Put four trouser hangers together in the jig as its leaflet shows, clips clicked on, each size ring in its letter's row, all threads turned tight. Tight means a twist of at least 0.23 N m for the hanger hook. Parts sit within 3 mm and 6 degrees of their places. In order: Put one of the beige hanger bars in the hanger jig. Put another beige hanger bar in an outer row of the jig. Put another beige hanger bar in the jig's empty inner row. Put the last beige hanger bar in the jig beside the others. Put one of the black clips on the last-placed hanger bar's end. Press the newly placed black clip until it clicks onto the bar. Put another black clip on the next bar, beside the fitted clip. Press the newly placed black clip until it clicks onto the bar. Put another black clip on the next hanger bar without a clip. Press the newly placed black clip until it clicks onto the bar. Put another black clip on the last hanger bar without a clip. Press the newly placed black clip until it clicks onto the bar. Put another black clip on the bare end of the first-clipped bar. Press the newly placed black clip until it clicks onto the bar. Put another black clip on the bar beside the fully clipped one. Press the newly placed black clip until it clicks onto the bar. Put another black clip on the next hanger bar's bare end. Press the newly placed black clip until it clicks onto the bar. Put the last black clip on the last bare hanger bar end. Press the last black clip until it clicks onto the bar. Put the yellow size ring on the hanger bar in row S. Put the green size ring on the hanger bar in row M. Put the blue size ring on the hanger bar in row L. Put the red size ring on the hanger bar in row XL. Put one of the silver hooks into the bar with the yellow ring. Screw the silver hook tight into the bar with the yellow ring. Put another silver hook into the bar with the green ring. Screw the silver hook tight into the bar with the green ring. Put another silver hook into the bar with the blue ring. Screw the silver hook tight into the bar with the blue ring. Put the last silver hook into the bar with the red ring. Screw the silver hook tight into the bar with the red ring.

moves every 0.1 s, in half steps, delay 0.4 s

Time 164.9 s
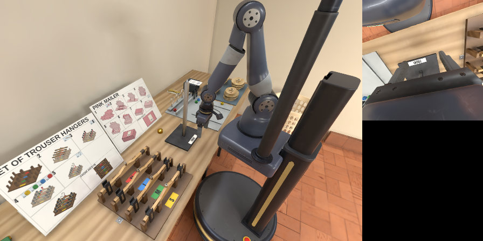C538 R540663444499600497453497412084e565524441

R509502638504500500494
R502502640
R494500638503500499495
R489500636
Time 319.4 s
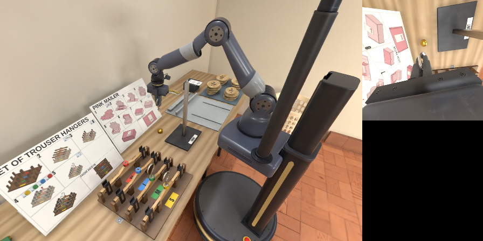C538 R473646469501600500594499466005e541540449

R480502377
R483504376497496501500
R483506376499494502500
R487508375500494500500
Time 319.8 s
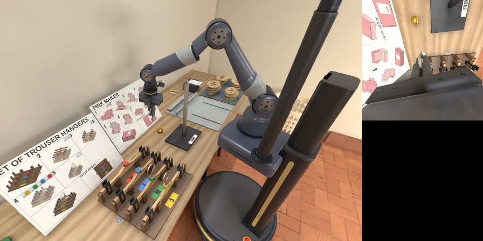C538 R468645442501600501596499471005e538541436

R488510378498494499500
R488514378
R490516379497496501500
R495526394499494502500
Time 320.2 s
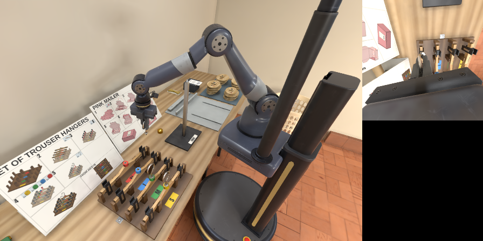C538 R464646415501600500597499474005e535545423

R496534416
R497534451
R500528480
R502516496498500499500
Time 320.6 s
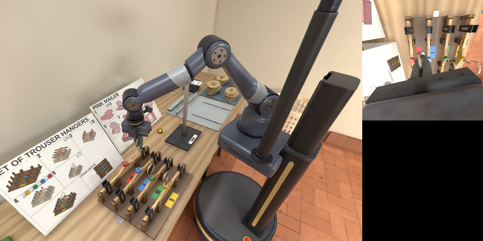C538 R461649388501600500597499478005e532553410

R502504501
hold
hold
hold
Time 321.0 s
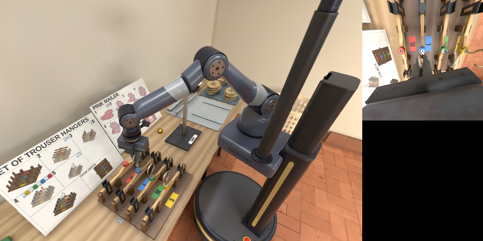C538 R461657379501600500598499479005e530557406

hold
R503498503
hold
R503498503
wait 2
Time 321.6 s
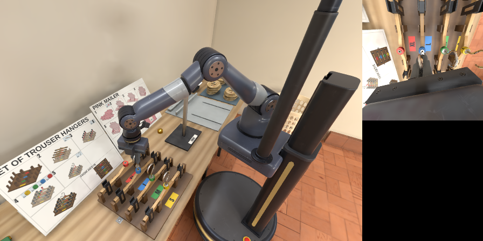C538 R461657379501600500598499479005e530558406

hold
R500504500
R500508500
R500510500502500501500
R502510501
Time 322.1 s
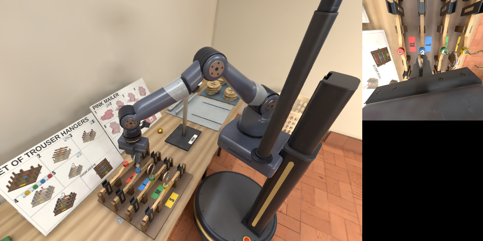C538 R461657380501600500598499479005e530557407

R502510501
R502510501
R502508501
R502508501
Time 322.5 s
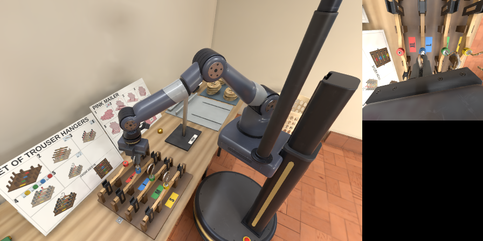C538 R461659380501600501598499479005e529559406

R502506501
R502504501
hold
hold
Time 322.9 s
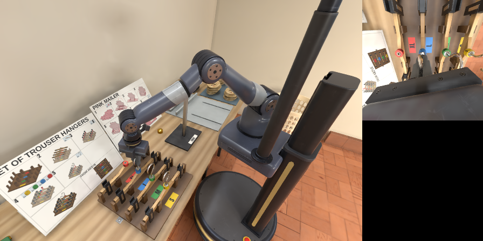C538 R461662380501600500598499479005e528560406

R502504501498548499500
R502504501498598499500
R502504501498618499500
R502504501497622501500
R502504501497624501500
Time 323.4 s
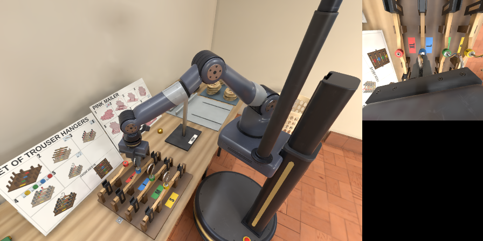C538 R461662380501600500594499466005e528560406

R502504501497622501500
R502504501497622501500
R502504501497622501500
R502504501497622501500
